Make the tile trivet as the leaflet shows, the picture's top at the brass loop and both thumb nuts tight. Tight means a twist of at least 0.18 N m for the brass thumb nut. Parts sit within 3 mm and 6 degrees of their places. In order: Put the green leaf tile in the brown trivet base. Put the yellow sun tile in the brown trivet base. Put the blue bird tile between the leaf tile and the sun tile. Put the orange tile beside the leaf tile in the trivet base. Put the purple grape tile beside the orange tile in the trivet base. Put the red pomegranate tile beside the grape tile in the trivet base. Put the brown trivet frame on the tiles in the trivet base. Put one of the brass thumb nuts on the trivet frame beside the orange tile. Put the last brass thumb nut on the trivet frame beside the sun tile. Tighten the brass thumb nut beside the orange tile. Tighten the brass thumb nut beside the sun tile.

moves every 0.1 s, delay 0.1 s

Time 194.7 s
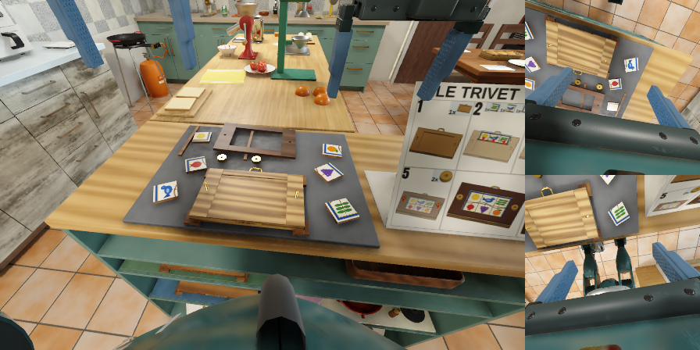C543 R535529322500600499600500493110e595508292 L459520323500600500400500506110e399499293

hold
B500503496
B501509484
B502517470
B504524458
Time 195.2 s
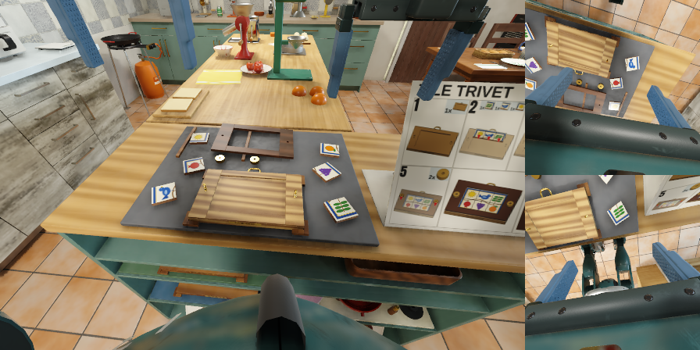C543 R535529322500600499600500493110e595508292 L459520323500600500400499506110e399499294

B505528452
B505529450
B503526455
B502520465
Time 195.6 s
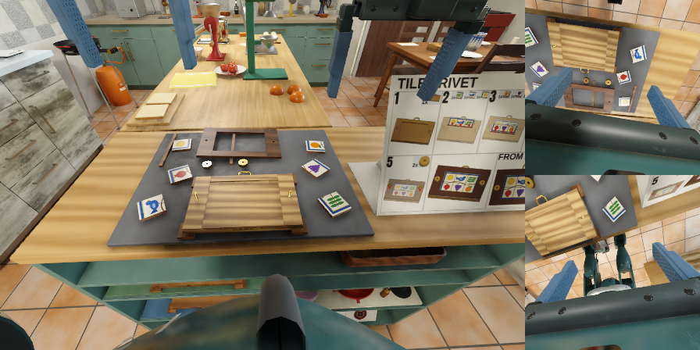C543 R535529322500600499600500493110e595508292 L459520323500600500400500506110e399499293

B502512479
hold
hold
hold
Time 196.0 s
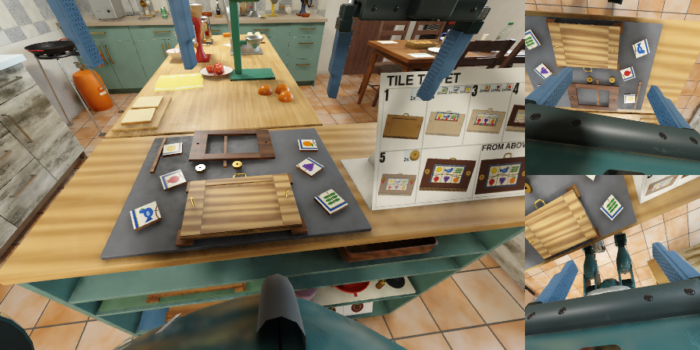C543 R535529322500600499600500493110e595508292 L459520323500600500400500506110e399499293

hold
hold
hold
hold
R500505501500498500460
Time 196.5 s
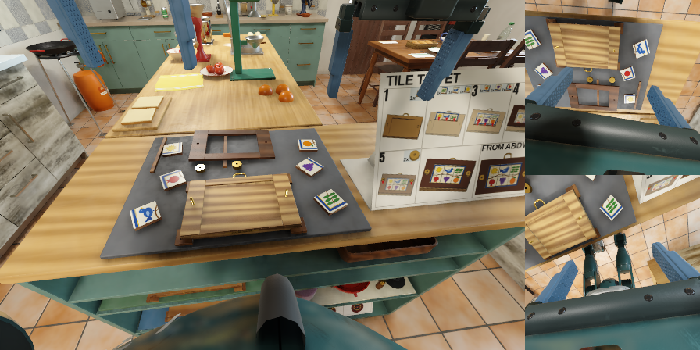C543 R535529322500600499600500493110e595508292 L459520323500600500400500506110e399499293

R500511502500496500460e504501498
R501521504500493500460e507499494
R501531506500490500500e509499493
R502541508500486500500e509503494
